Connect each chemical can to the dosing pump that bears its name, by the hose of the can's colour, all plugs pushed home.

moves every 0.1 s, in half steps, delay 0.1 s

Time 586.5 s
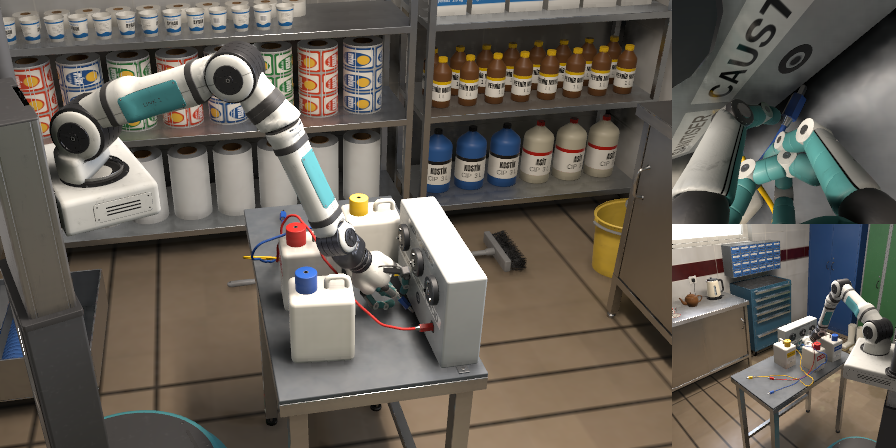C530 R536763619555578531418557503021t500480646i485503616m513518647r492511647l521508590e453624609

Rm488485491
Rt500511499m488484491
Rm488484488
Rt500511495m489483486
Rt500518488m489483484
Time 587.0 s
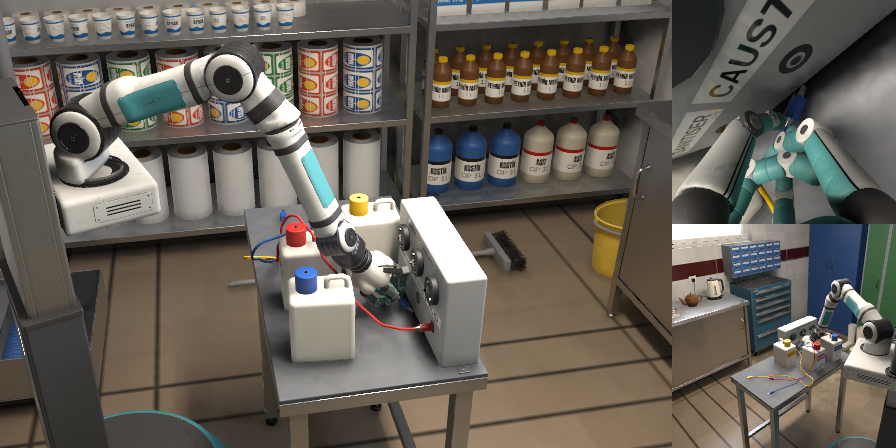C530 R536762619555578531418557503009t500489647i485503616m504507642r490515647l521508590e453624609

Rt500523484m489483484
Rt500523484m490482484
Rt500524482
Rt500524482
hold
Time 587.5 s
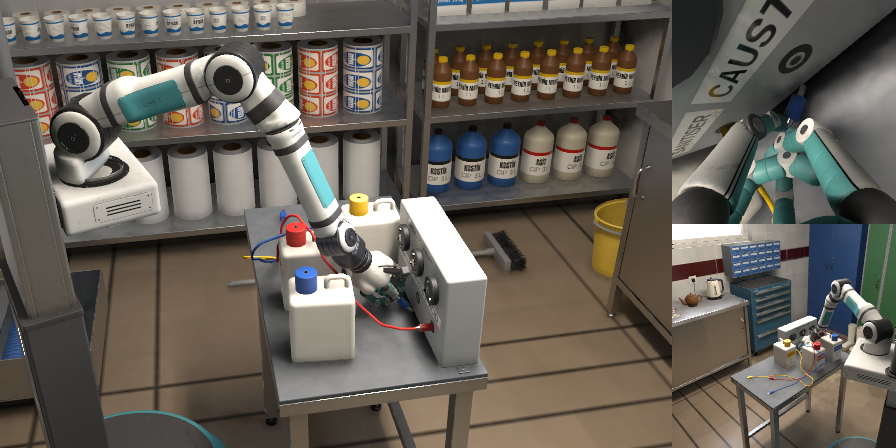C530 R536763619555578531418557503008t500493646i485503616m503510643r490515647l521508590e453624609

hold
R493498496497500500500
R489498491494500503500
R485500487487498504500
R482502484483494505500
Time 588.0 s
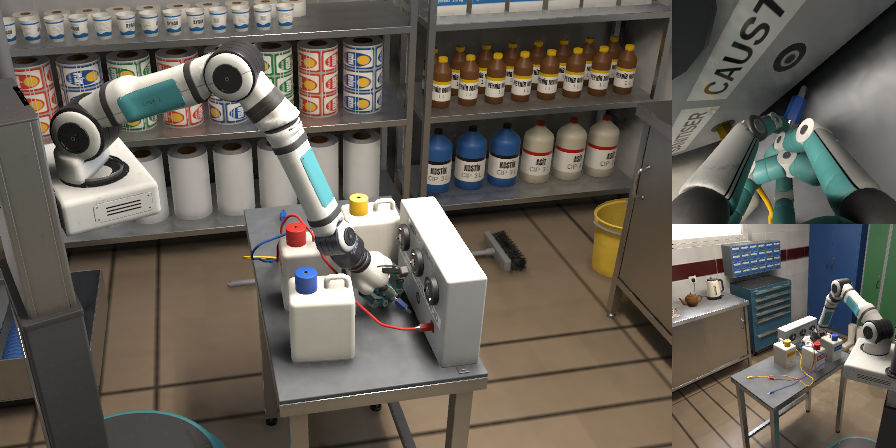C530 R535763618554579528417556502008t500495645i485503616m503511643r489515647l521508590e453624609

R481506485480494505500
R483506485480494505500
R485506490483496505500
R489506491486496505500
hold
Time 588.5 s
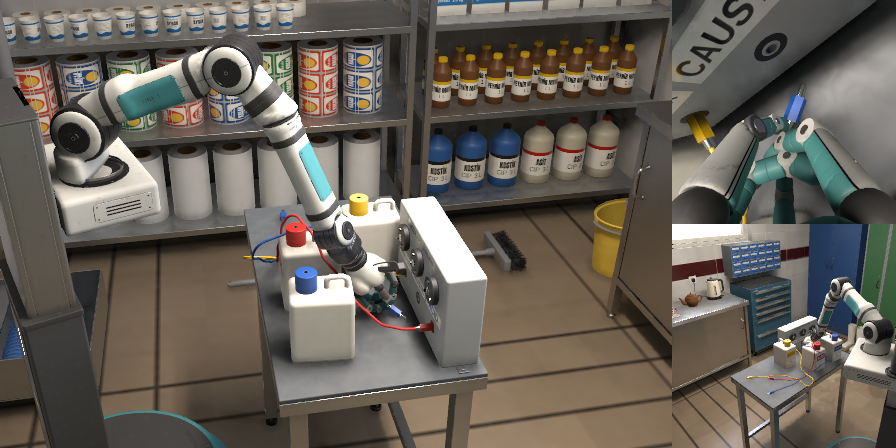C530 R530765613548586516415550487008t500496645i485503616m503512643r489516647l521508590e452621611

R497500500t500499499
Rt500502496
Rt500500497
hold
Rt500508494
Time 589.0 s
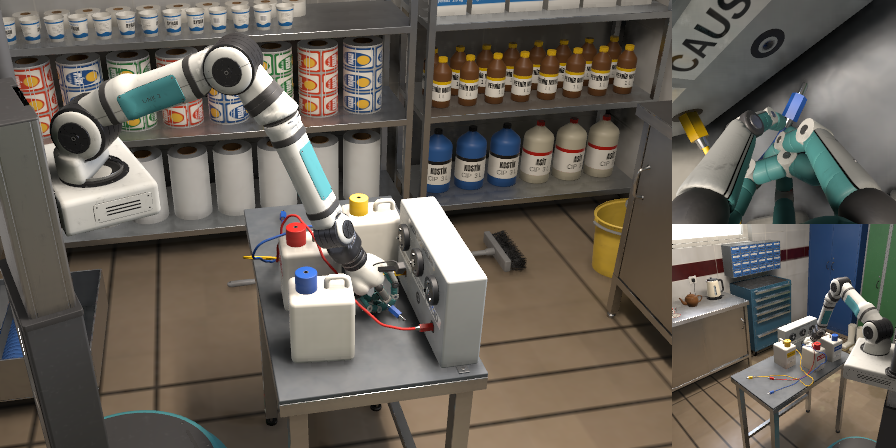C530 R530765613548586515414550487009t500489646i485503616m502507641r489515647l521508590e452621611

Rt500514491
Rt500519487m496490496r503496500
Rt500525484m497489498r510486494
Rt500529479m499487498r510486493
Rt500529477m501484497r511485491
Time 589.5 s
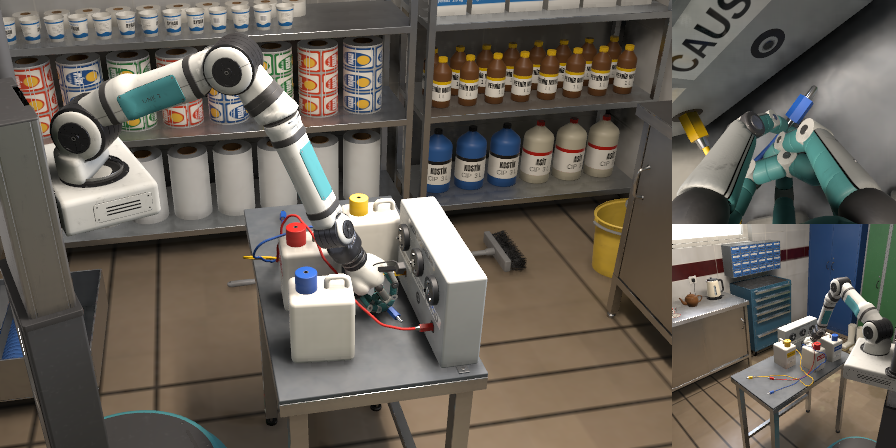C530 R530765613548586516414550487004t500495643i485503616m503509645r492512647l521508590e452622611

Rt500527478m501481493
Rt500523481
Rt500519484
Rt500515487
Rt500510490m500481492
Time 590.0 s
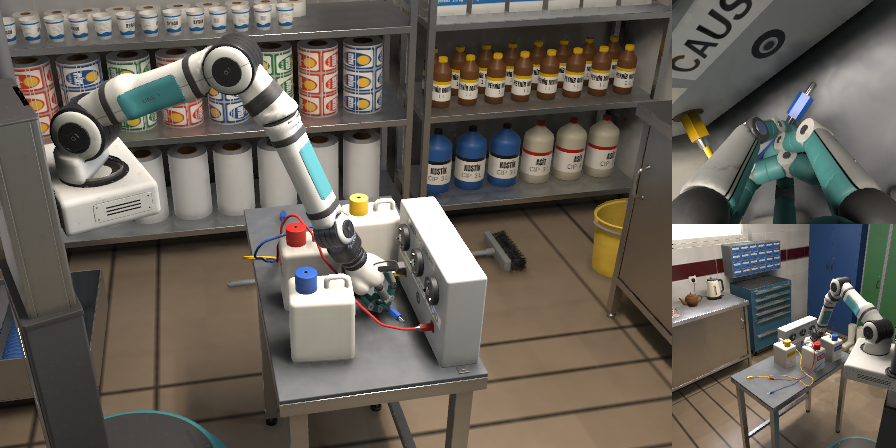C530 R530765613548586515414550487001t500499643i485503616m503509647r493513648l521508590e452621611

Rt500506493
Rt500505493m500482492
hold
Rm500485493
Rt500513490m499486493
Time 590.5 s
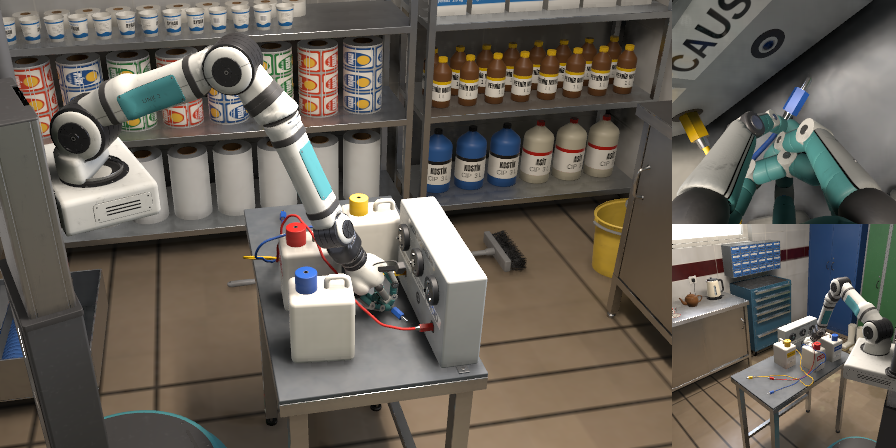C530 R530765613548586515414550487000t500493644i485503616m507500646r496507645l521508590e452621611

Rt500494499m507504501r496504502
Rt500489501m504511502
Rt500491500m501513502
Rt500490500m501513501
Rt500487500m502510500
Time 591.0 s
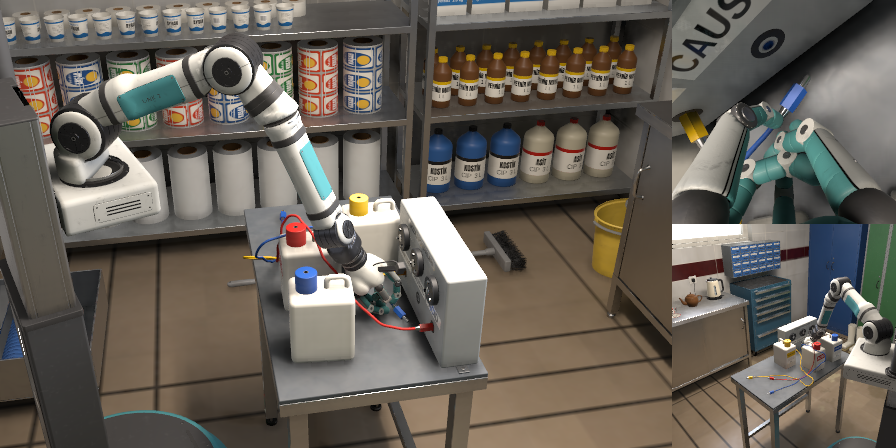C530 R530765613548586515414550487013t500484643i485503616m511509648r492511647l521508590e452621611

Rt500495498m502506499
Rt500504498
Rt500509498
Rt500508498m501502500
Rt500504499
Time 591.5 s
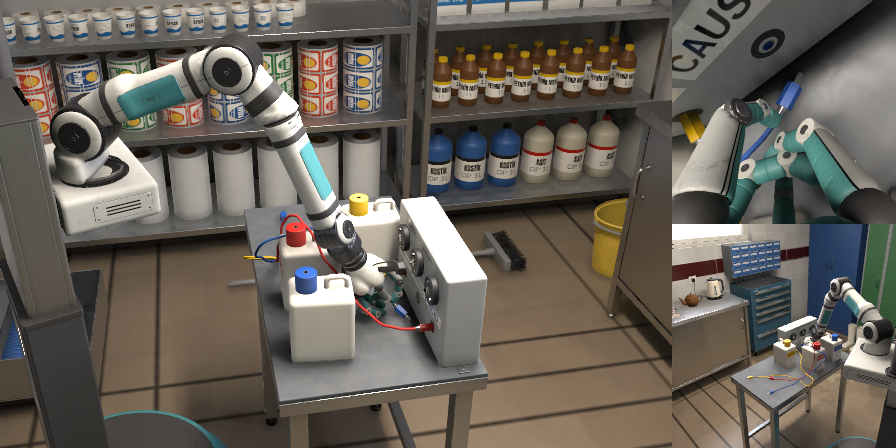C530 R530765613548586516414550487019t500483641i485503616m513516647r492511647l521508590e452622611

Rt500502500m500501500
hold
hold
hold
Rt500500501
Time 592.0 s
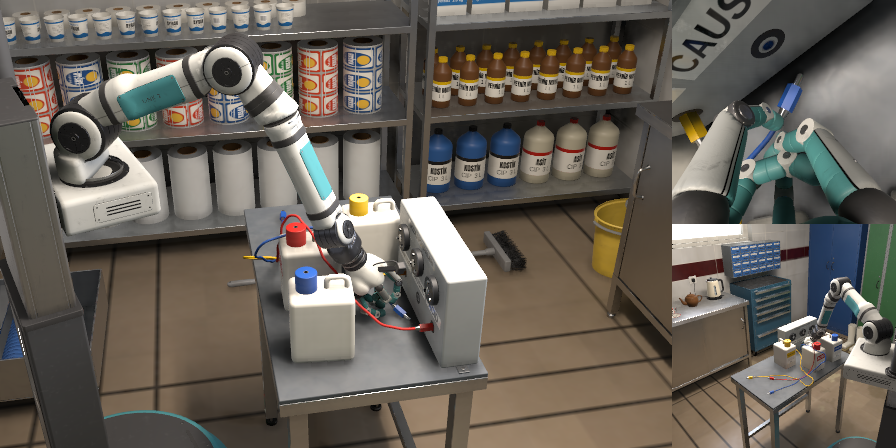C530 R530765613548586516414550487018t500486641i485503616m513518647r492511647l521508590e452621611

Rt500498501
Rt500497501
Rt500497501
hold
Rt500499501
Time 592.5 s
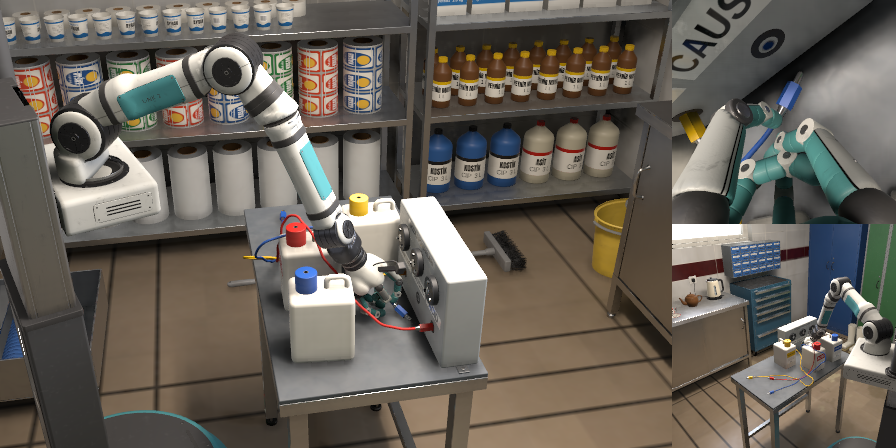C530 R530765613548586516414550487020t500483642i485503616m513518647r492511647l521508590e452621611

hold
Rt500499502
Rt500498502
Rt500497502
Rt500497502
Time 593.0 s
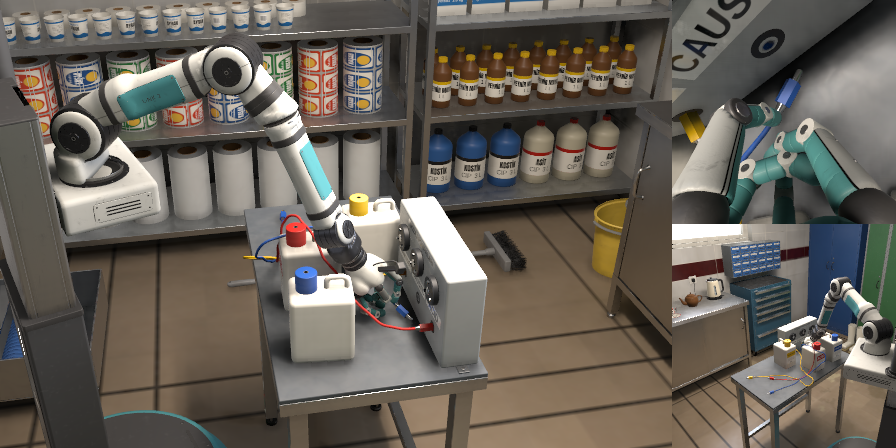C530 R530765613548586516414550487021t500481644i485503616m513518647r492511647l521508590e452621611

hold
hold
Rt500499501
hold
R499500499
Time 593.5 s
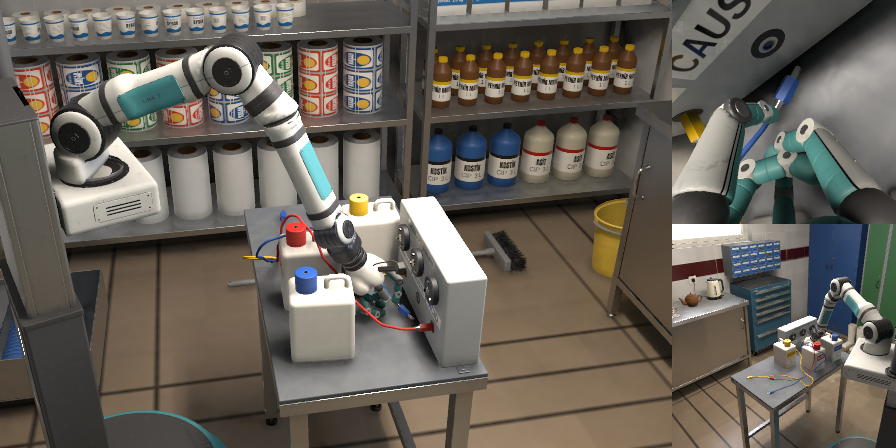C530 R530765613548586516414550487022t500479646i485503616m513518647r492511647l521508590e452621611

hold
hold
hold
R487478498
R479460495
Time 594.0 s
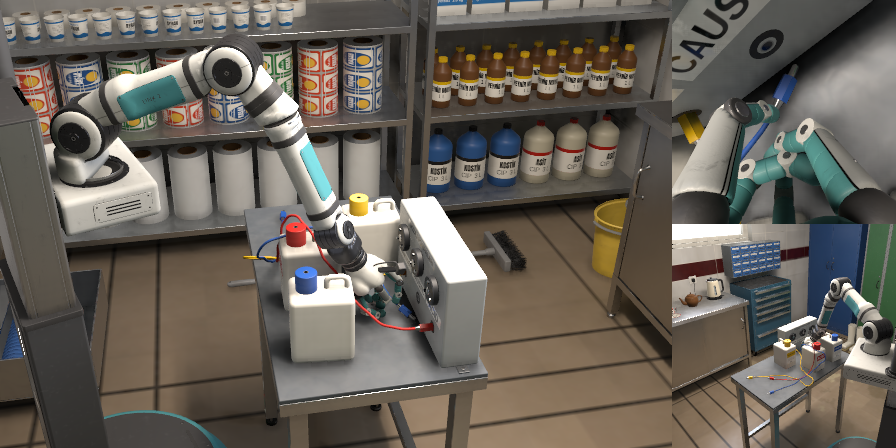C530 R530765613548586516414550487023t500478646i485503616m513518647r492511647l521508590e452622611

R483468494
hold
hold
R499498501
hold
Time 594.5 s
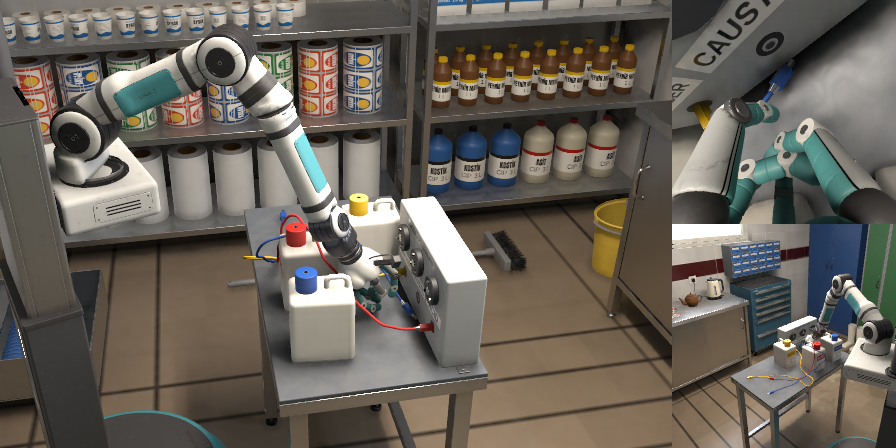C530 R528760612548586516414550487023t500478646i485503616m513518647r492511647l521508590e449617611

R501496499501500499500
R513492496503498494500
R521490494506496492500
R523492495507494490500
R520496498509494492500
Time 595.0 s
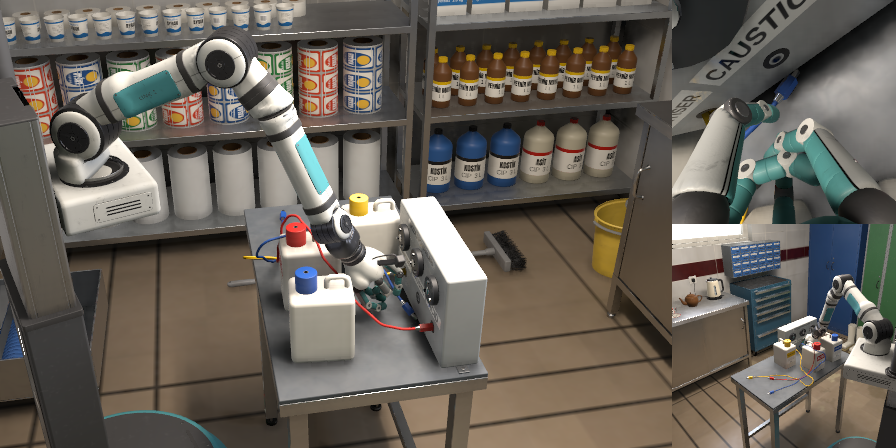C530 R531759612551584519417554487023t500478646i485503616m513518647r492511647l521508590e450617610

R514500500509496492500
R510502499506496492500
R506504500503496494500
R503504503503498497500
hold
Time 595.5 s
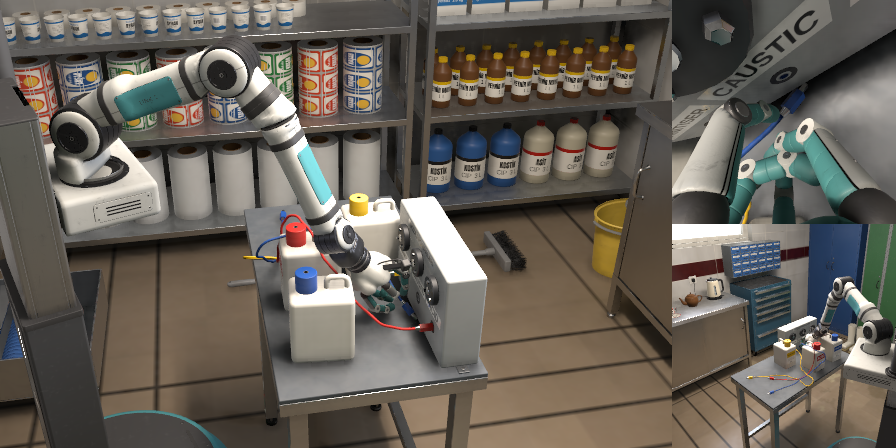C530 R535760612555579526421559487023t500478646i485503616m513518647r492511647l521508590e451622607

hold
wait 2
R506504503
R511512506
R511514506
R507510504
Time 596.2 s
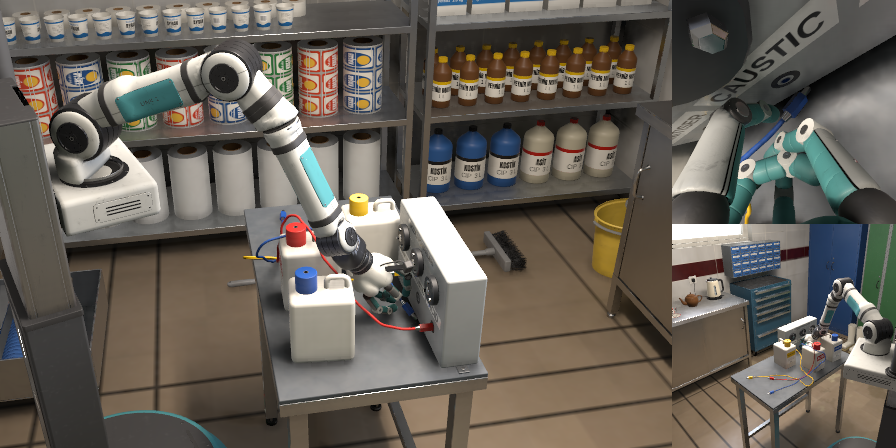C530 R537762613555579526421560487023t500478646i485503616m513518647r492511647l521508590e452624607

R503504503
hold
hold
hold
Rt500514500m492489498r510487491
Rm491488497
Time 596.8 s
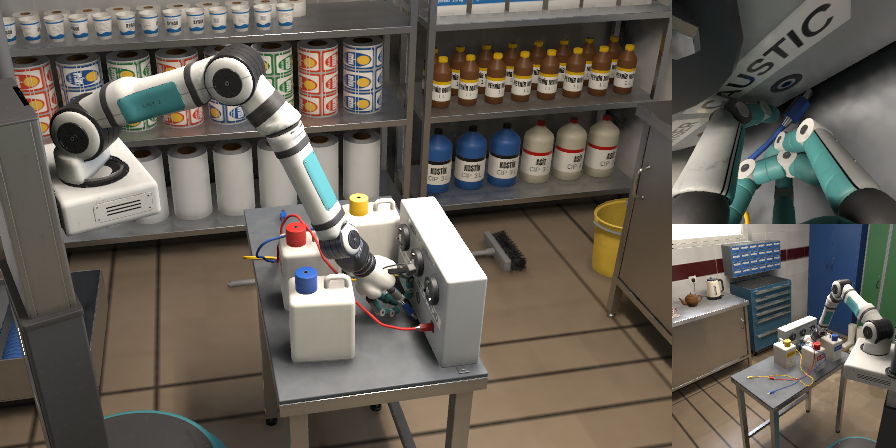C530 R538763613555579526421560487023t500478646i485503616m513518647r492511647l521508590e453625607

Rm491488496
Rt500510497m491488493
Rt500517490
Rt500523485
Rt500523484
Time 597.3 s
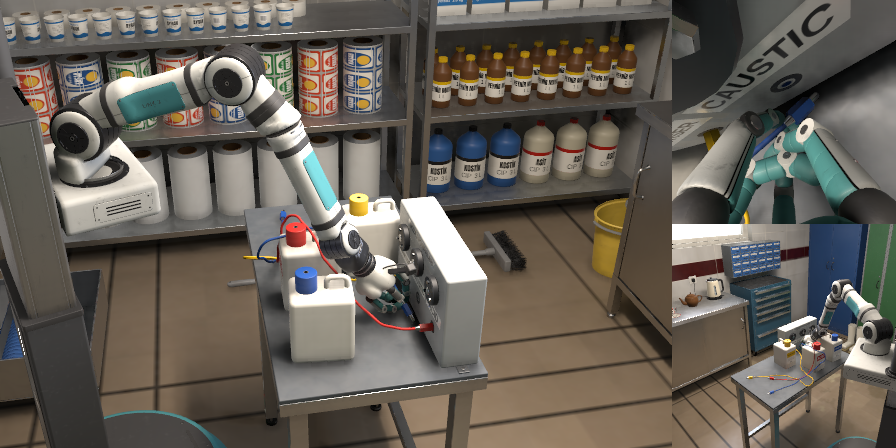C530 R538763613555579526421560487001t500489648i485503616m508508646r498502641l521508590e453625607

Rt500523484
Rt500523484
hold
Rt500519487
Rt500515490
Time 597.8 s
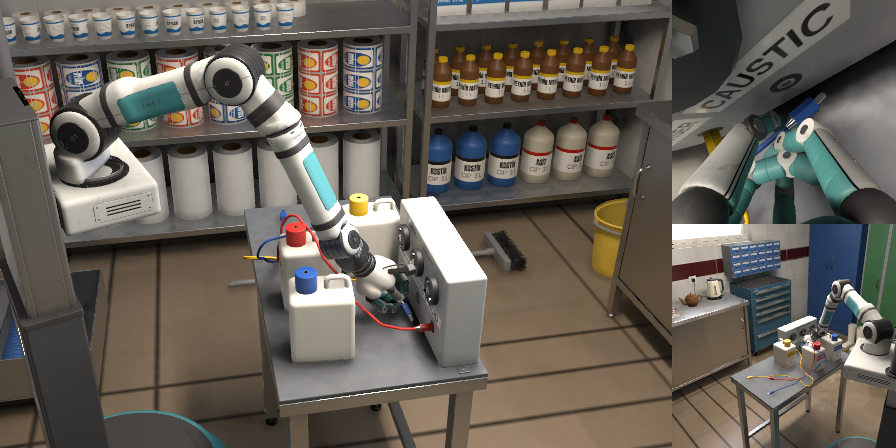C530 R538763613555579526421560487000t500493647i485503616m508508646r499504640l521508590e453625607

Rt500511492
Rt500508494
R494490497496496498500t500504496
R485478492489490497500t500504496
R478468491480480497500
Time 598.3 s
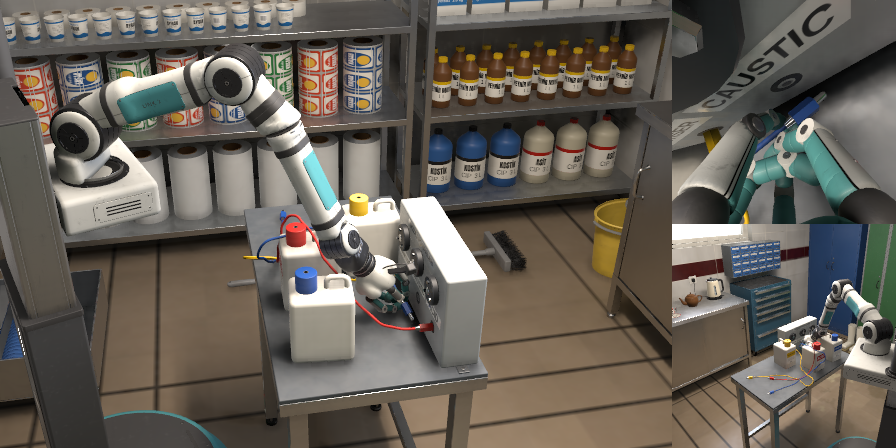C530 R537763613555579526421560485000t500490647i485503616m509507646r499502640l521508590e453625607

R478466491472466496500t500507494
R480472494463456496500t500510492
R483478494458452496500t500514490
R486484497458450496500t500519487
R489488497458448496500t500524483
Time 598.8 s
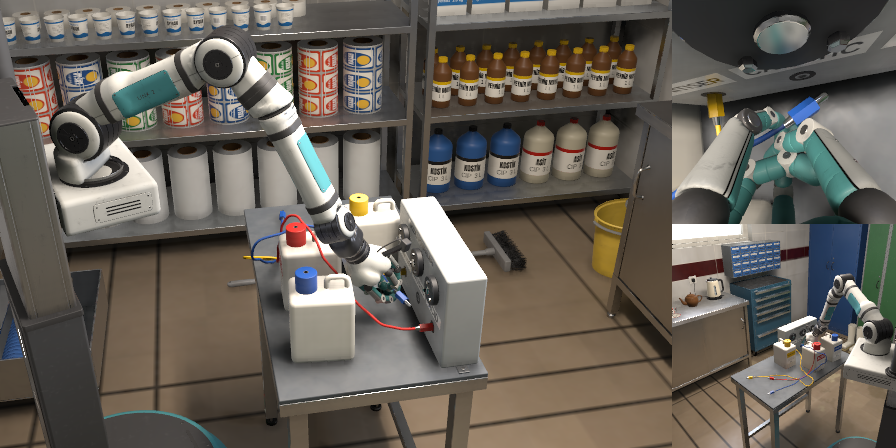C530 R533756610551584520435553445000t500489645i485503616m508505645r499500639l521508590e449616609

R490492495458448499500t500528480
R493494493458448499500t500531477
R496498490459448497500t500533474
R496504487462446497500t500533474
R499506484468446498500t500530477
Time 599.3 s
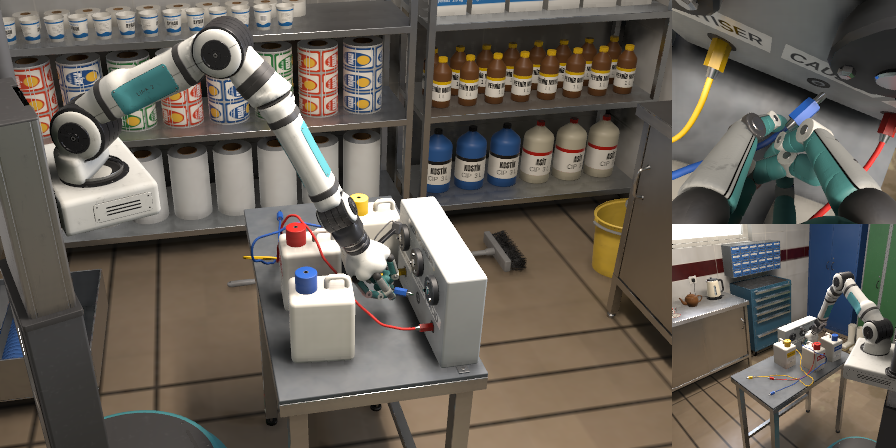C530 R531754608546589509479520404000t500494646i485503616m509509646r499505640l521508590e448613612

R502508482472452499500t500525481
R503508480476460498500t500520486
R503506480483470497500t500514490
R502504484490482498500t500509493
R500502492496492498500t500504495
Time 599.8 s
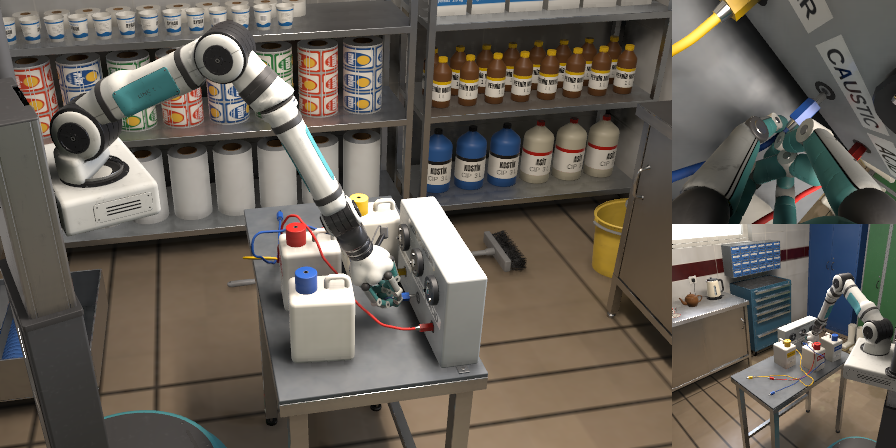C530 R532757603545589506515499401001t500494647i485503616m509510647r499506641l521508590e449615610

Rt500502496
hold
Rt500507493
Rt500513490
Rt500518487
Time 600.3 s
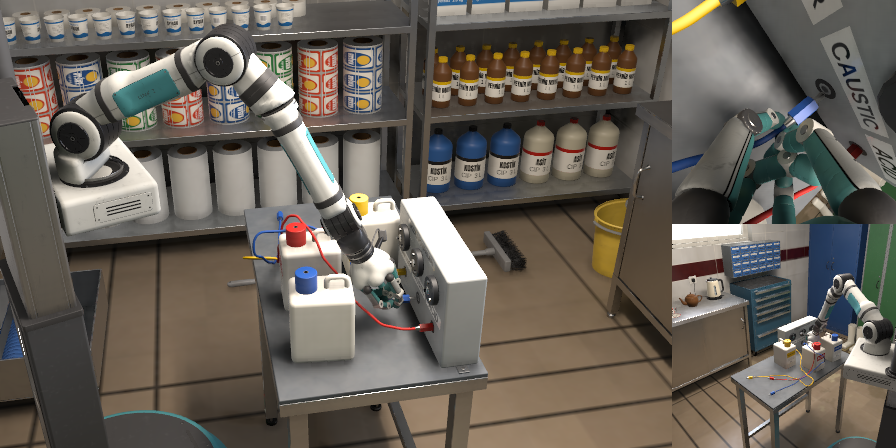C530 R532757602545589506518498402000t500489646i485503616m508506645r498500640l521508590e449616609

Rt500523484
Rt500527481
Rt500529479
Rt500530477
Rt500530478
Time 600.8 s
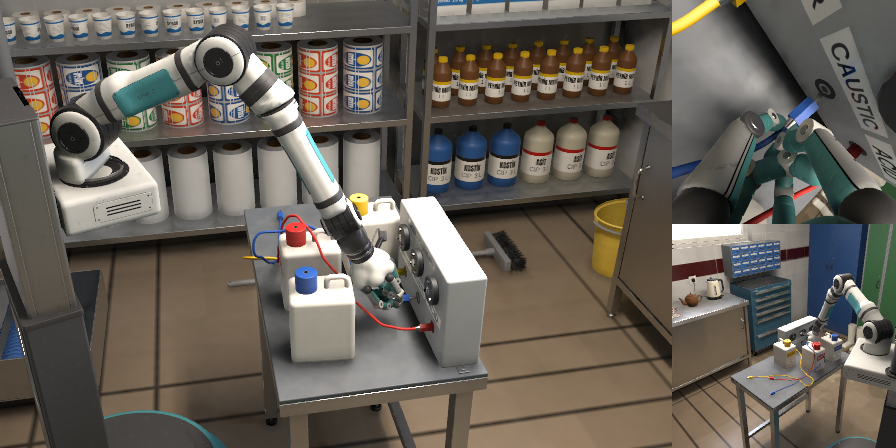C530 R532757602545589506518498402000t500492645i485503616m508508646r498503640l521508590e449616609

Rt500528479
Rt500526480
Rt500522483
Rt500519486
Rt500516488
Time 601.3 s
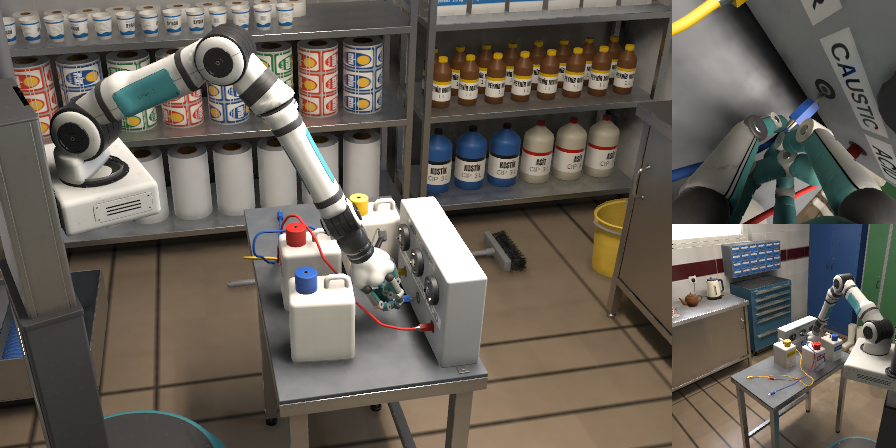C530 R532757602545589506518498402000t500494646i485503616m508510647r498505641l521508590e449616609

R500498500500494500500t500513490
R503500497500486497500t500511491
R504500496500486497500t500511491
R507498499
R510498502
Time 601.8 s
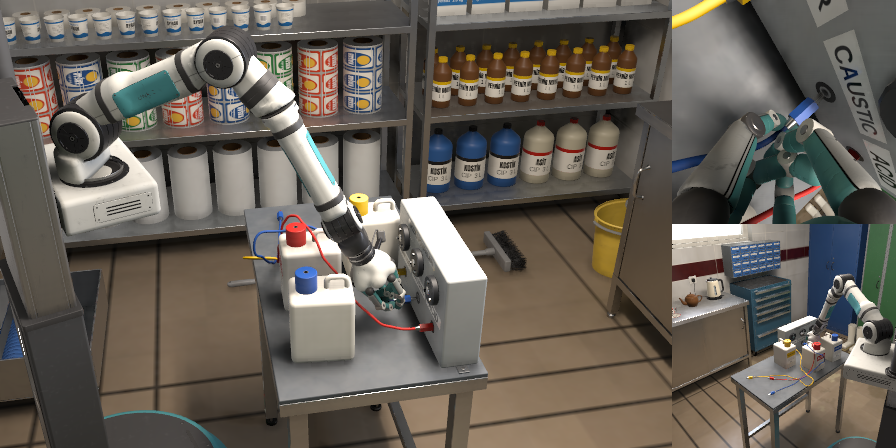C530 R533758602545589509525497403000t500491646i485503616m508508646r498503640l521508590e449617608

R510498502t500513491
R510498502t500514490
R513498502t500515490
R514498503t500516489
R517496503t500517488
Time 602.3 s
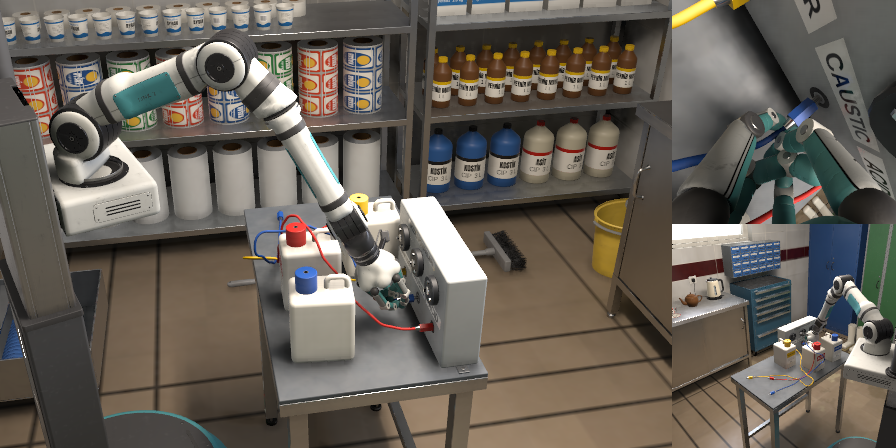C530 R535758602545589510526498403000t500491646i485503616m508507646r498502640l521508590e450619608

Rt500518487
R508496500t500520486
Rt500521485
Rt500522484
Rt500523483
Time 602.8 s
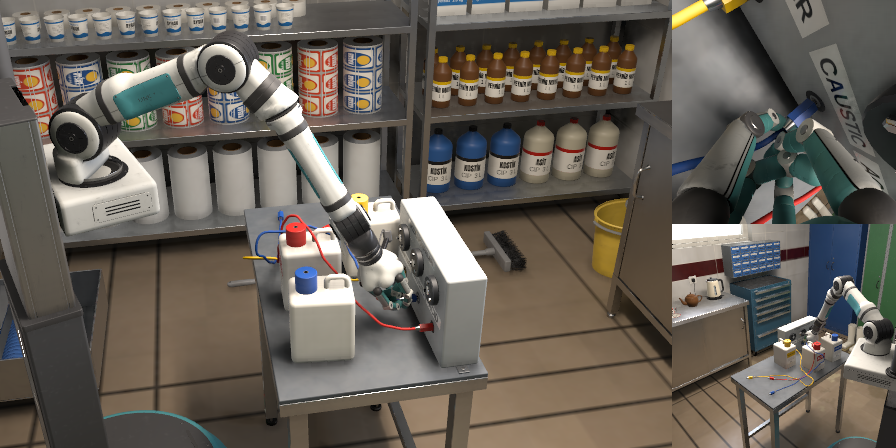C530 R537758603545589510526498403000t500491645i485503616m508507646r498502640l521508590e450619609

Rt500525482
R508496503t500526481
R513496502t500526480
R520496503
R523496504t500525480
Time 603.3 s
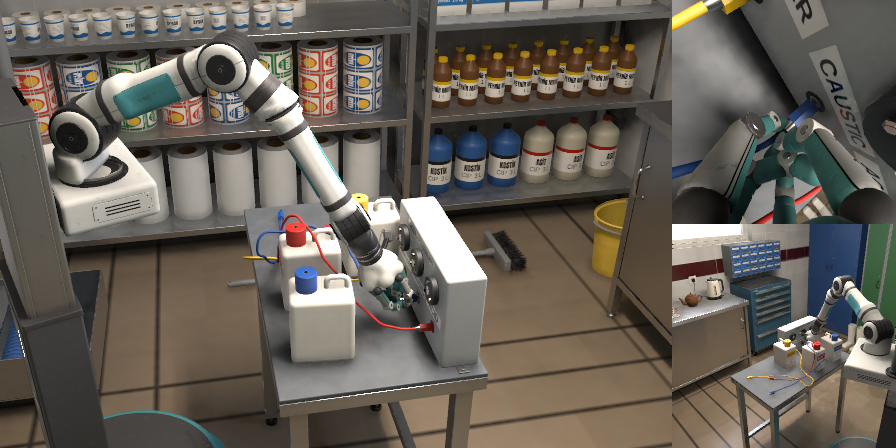C530 R537758603545589510526498403000t500493646i485503616m508509646r498504640l521508590e451620609

R525496504
R524496505t500524482r503493498
Rt500518486
R503488497t500507494
R493490496t500501498r505493496
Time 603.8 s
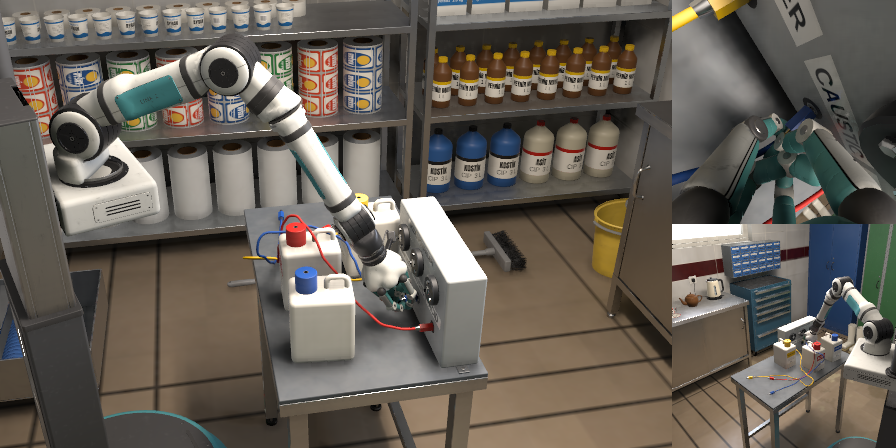C530 R538759603544589510526498403000t500497644i484504615m507509646r497505642l521508590e451621609

R492492497t500500499
Rt500502499
Rt500503499
hold
Rt500496499m501505501r497508505
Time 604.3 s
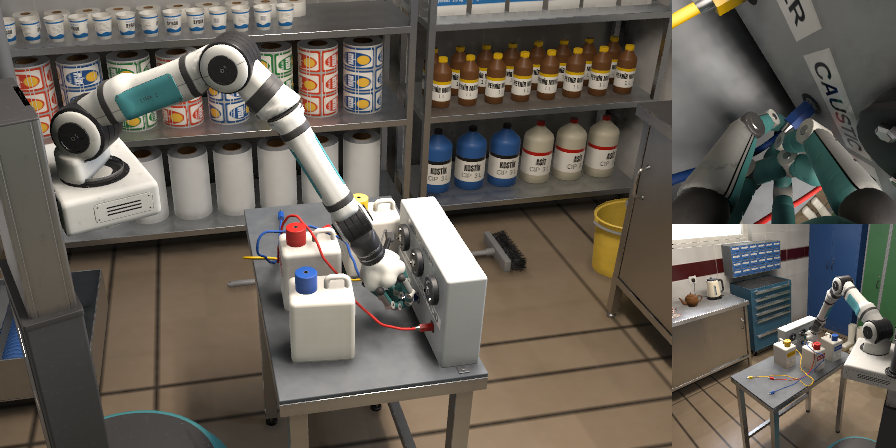C530 R538758603545589509525497403000t500491646i484504616m507507645r497501642l521508590e451620609

Rt500479502m505510500r494511502
Rt500480502m506510500
Rt500480501m507510500r494511501
Rt500499496m506508501r492512503
Rt500505496r493510503
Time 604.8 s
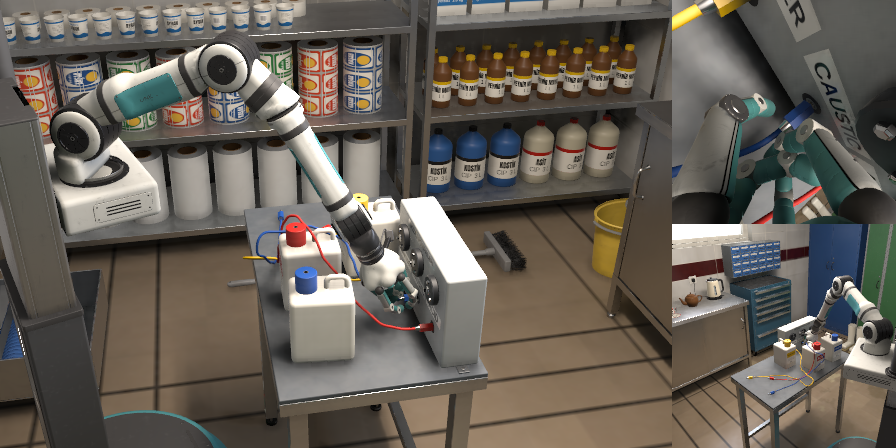C530 R538758603545589509525497403030t500469648i484504616m513517645r490513644l521508590e450619609

Rm502503501
Rt500503500
hold
Rt500499501
Rt500498502
hold
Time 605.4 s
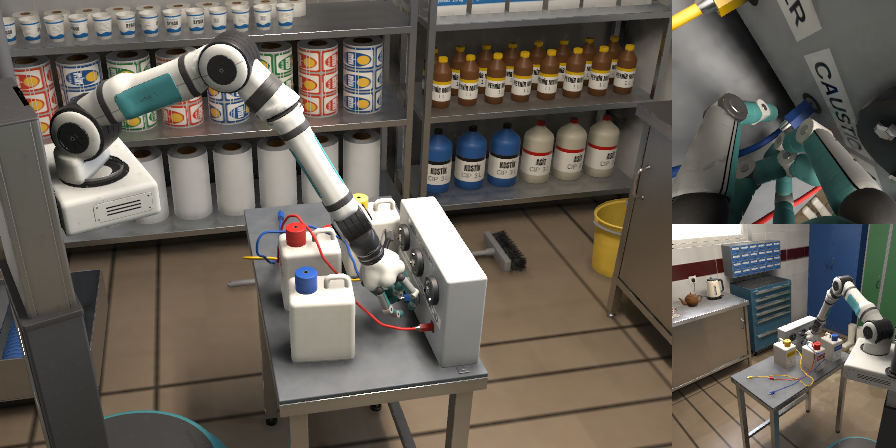C530 R538758603545589509525497403037t500474646i484504616m516521647r484521647l521508590e450619609

hold
R494492503506490495500
R494486505512478492500
R496482504513474488500
R496482504513476488500
R496488501509484492500
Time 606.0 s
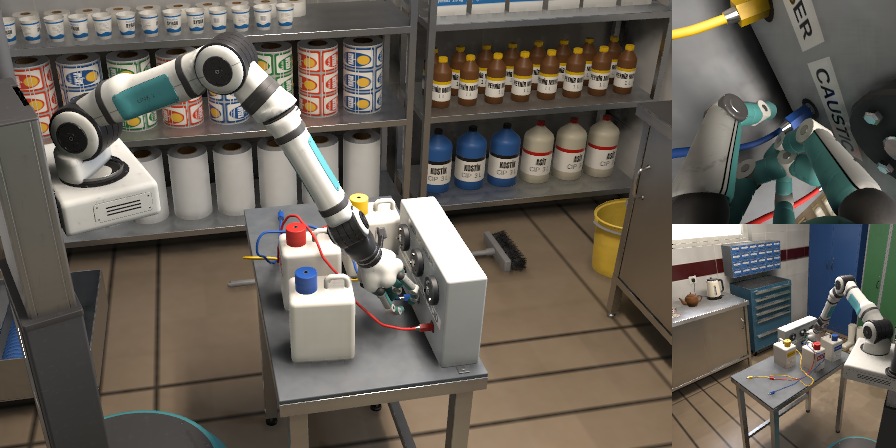C530 R537755604549584525541503409037t500474647i484504616m516521647r484521647l521508590e449619604

hold
hold
Rt500510500r506492500
Rt500519499r510486495
Rt500520498r513482488
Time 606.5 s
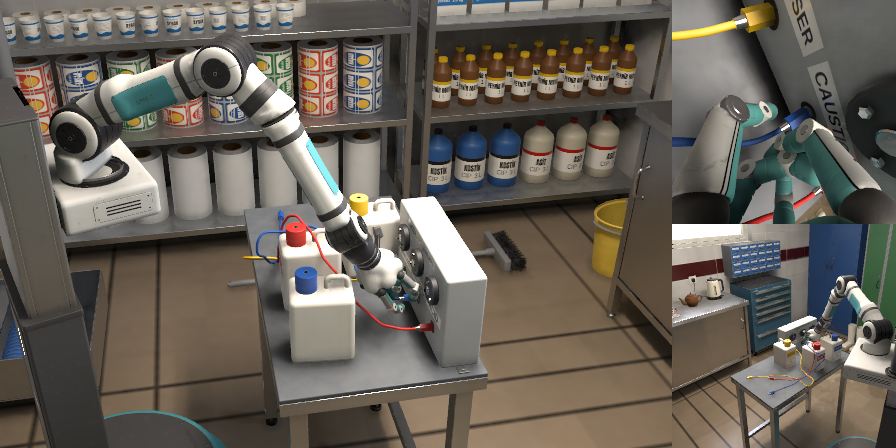C530 R537754604549583527544504410032t500478647i484504616m516521647r486519647l521508590e449619603

Rt500514497r513482486
Rt500508497r512483485
Rt500511494r511484484
Rt500516491
Rt500522486r511485484
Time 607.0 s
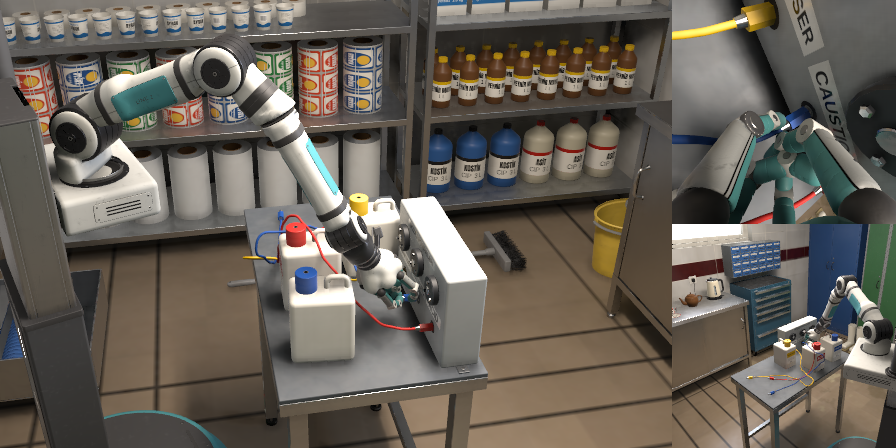C530 R537754604549583527544504410014t500490648i484504616m516521647r495507640l521508590e449619603

Rt500527481
Rt500527480
Rt500526480
hold
R501498501
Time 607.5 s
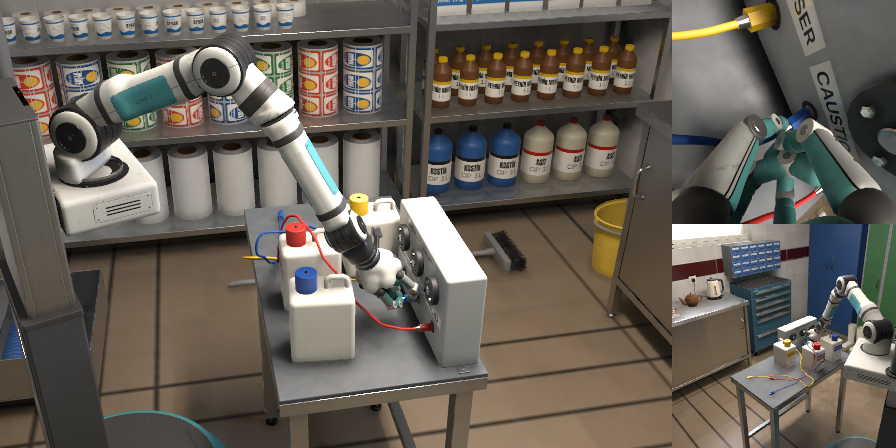C530 R537754604549583527544504410013t500494646i484504616m516521647r495510641l521508590e449619603

R506500503
R510504505
R517502503
R523500501
R528498501t500502496
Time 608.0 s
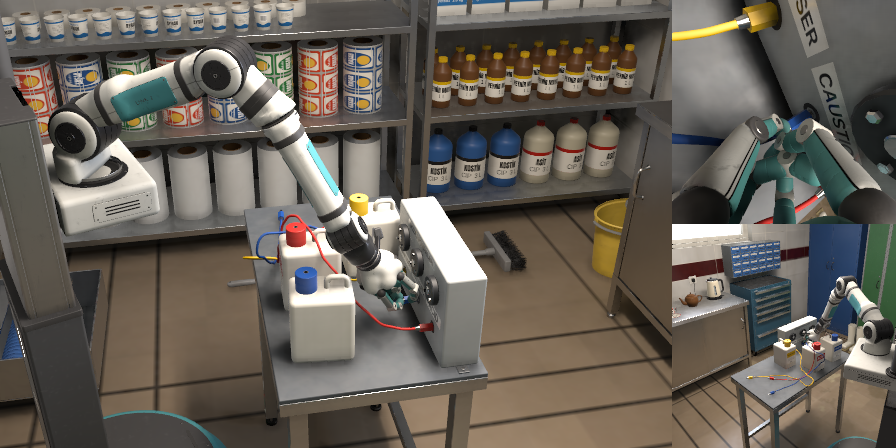C530 R537755605548583528544504410012t500498644i484504616m516521647r493511641l521508590e450621603

R533496500t500499497
R535496500t500496498
R535496500t500503495
R528500501t500513489
R524500502t500524481
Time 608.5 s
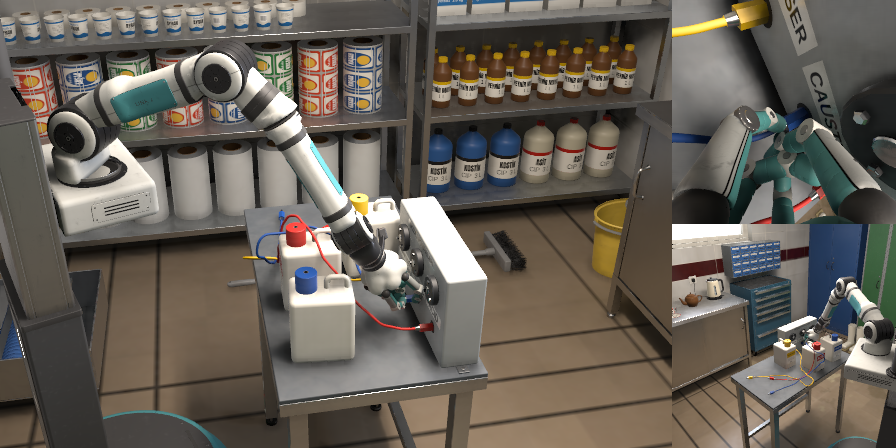C530 R539755604548583528544505411014t500489642i484504616m515521647r493505639l521508590e450622603

R508498503
R496498504
R494498503t500517494
Rt500524486
Rt500529477
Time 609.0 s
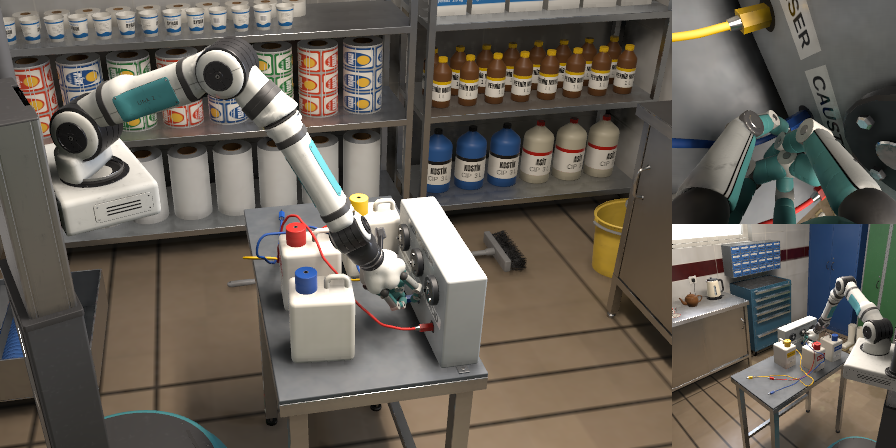C530 R538755605549583528544504410012t500496643i484504616m515521646r495511641l521508590e450620603

Rt500528477
Rt500524480
R502500496t500499499r495506498
Rt500480504r492508499
Rr490507499
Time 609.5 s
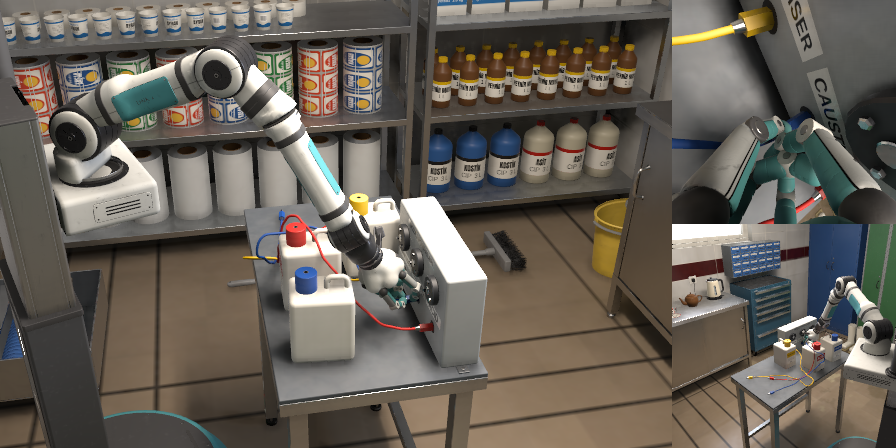C530 R538755605549583528544504410013t500498642i484504616m516522647r494514640l521508590e450620604

Rt500480503r491509500
Rt500480501r494507503
Rt500492499r498503505
Rt500499499r501499504
Rt500506498r501498503
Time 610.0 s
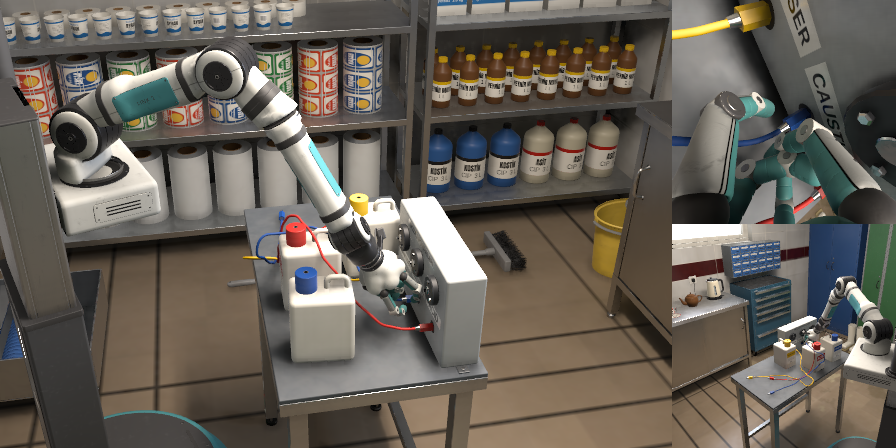C530 R539755605549583527544504410040t500471646i484504616m516522647r483523644l521508590e450621603

Rt500505499r501498502
Rt500502500
Rt500500501
Rt500498501
Rt500498501
R491488503501506501500t500498501
R480470505507516504500t500499501
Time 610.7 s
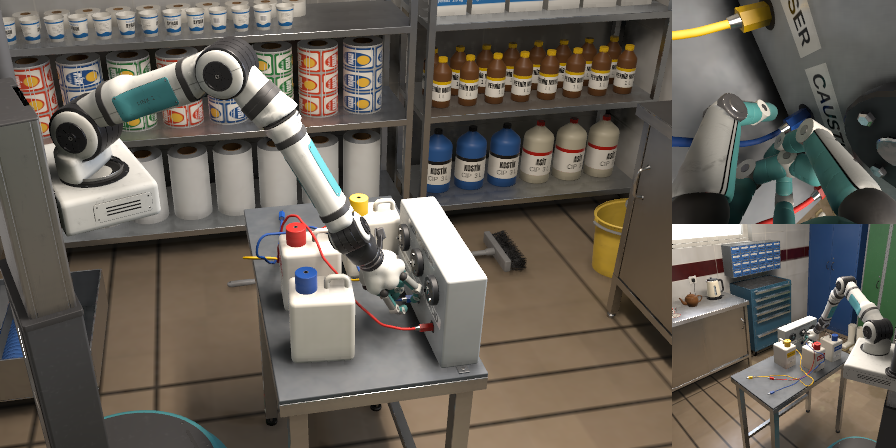C530 R539755605549583527544504410037t500474646i484504616m516522647r484522646l521508590e450621603

R471450516512530510500
R466436534521550516500
R464430553526562519500
R465430563529566519500
R468430571529558516500
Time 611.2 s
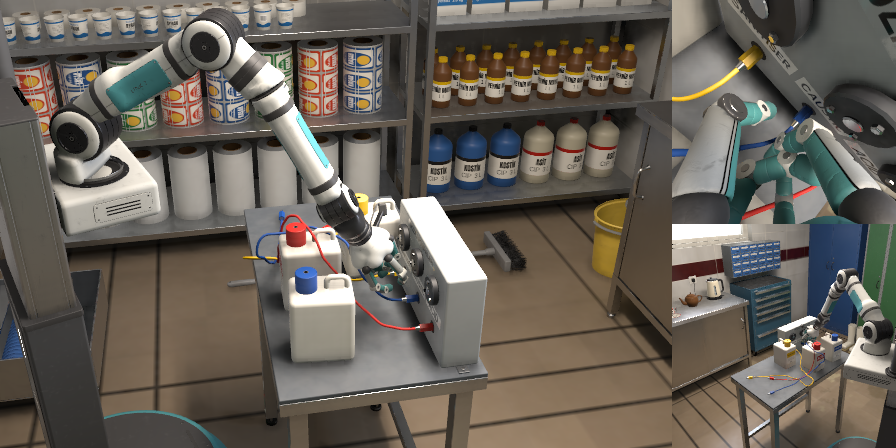C530 R531740613548585522502524403037t500473647i484504616m516522647r484522646l521508590e440603612

R473430580528546512500
R482432586521526508500
R491436590514498503500
R498442592506470497500
R504448592499448493500
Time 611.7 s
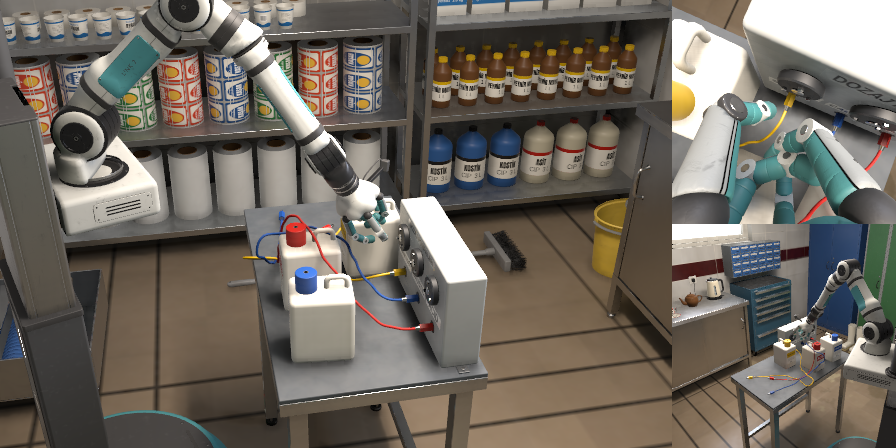C530 R526722636547584527479540411037t500473647i484504616m516522647r484522646l521508590e431591622

R504454589493432490500
R504462584489424488500
R500468582488424490500
R499472586489426491500
R496476595487434495500
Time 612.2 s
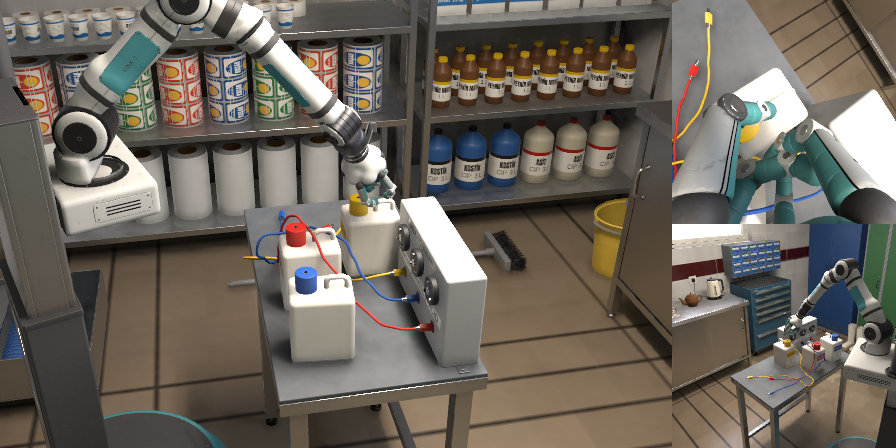C530 R527712660530584545541531414037t500473647i484504616m516522647r484522646l521508590e431592628

R495482603487450501500
R496486610487462504500
R496488613486464505500
R496488613481462504500
R494490613477458502500
